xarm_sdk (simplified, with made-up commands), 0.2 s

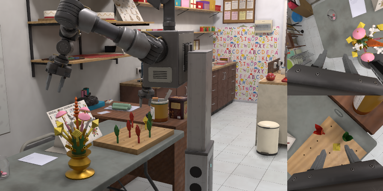R 400 -580 228, 21 -26 -94, -71 -70 4, 60. L 534 341 498, 29 17 -94, -57 -76 -31, 51. Base. Camera -434 1707 769, 34 -92 -19, -94 -34 -2
right.set_servo_cartesian([399.7, -580.4, 227.7, 177.8, -19.1, -44.8])
right.set_gripper_position(461)
left.set_servo_cartesian([533.9, 341.4, 498.3, -161.9, -7.0, -39.4])
left.set_gripper_position(391)
base.move(0.0, 0.0, 0.0)

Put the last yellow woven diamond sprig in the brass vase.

right.set_servo_cartesian([397.3, -581.5, 216.4, 178.7, -22.1, -52.0])
left.set_servo_cartesian([534.1, 341.3, 498.3, -161.9, -7.0, -39.4])
